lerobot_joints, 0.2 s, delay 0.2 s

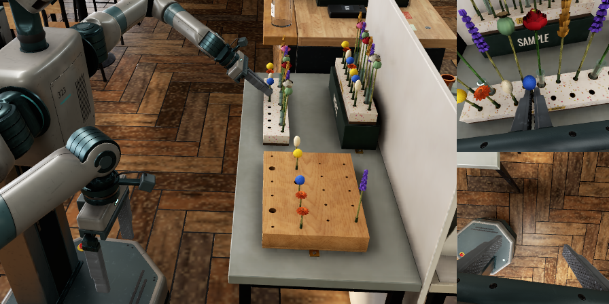R joints 105 83 -84 133 -74 104 -128, 378 -422 187, 0 0 -100, 0 -100 0, 128. L joints 91 87 -107 125 36 -49 66, 591 505 74, 74 8 -67, 9 -100 -2, 6. Torso joints 584. Base. Camera 715 -1048 926, -14 80 -58, 99 16 -1
{"right_j1.pos": 104.6, "right_j2.pos": 82.9, "right_j3.pos": -83.8, "right_j4.pos": 133.1, "right_j5.pos": -74.3, "right_j6.pos": 103.6, "right_j7.pos": -127.6, "right_grip.pos": 100, "left_j1.pos": 91.3, "left_j2.pos": 87.0, "left_j3.pos": -106.7, "left_j4.pos": 125.3, "left_j5.pos": 36.1, "left_j6.pos": -49.0, "left_j7.pos": 65.9, "left_grip.pos": 4, "t1.pos": 584.5, "forward.pos": 0.0, "left.pos": 0.0, "turn_left.pos": 0.0}

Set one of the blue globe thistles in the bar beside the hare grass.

{"right_j1.pos": 104.6, "right_j2.pos": 82.9, "right_j3.pos": -83.8, "right_j4.pos": 133.1, "right_j5.pos": -74.3, "right_j6.pos": 103.6, "right_j7.pos": -127.6, "right_grip.pos": 100, "left_j1.pos": 90.6, "left_j2.pos": 86.8, "left_j3.pos": -107.0, "left_j4.pos": 125.0, "left_j5.pos": 34.9, "left_j6.pos": -48.5, "left_j7.pos": 66.8, "left_grip.pos": 13, "t1.pos": 584.5, "forward.pos": 0.0, "left.pos": 0.0, "turn_left.pos": 0.0}
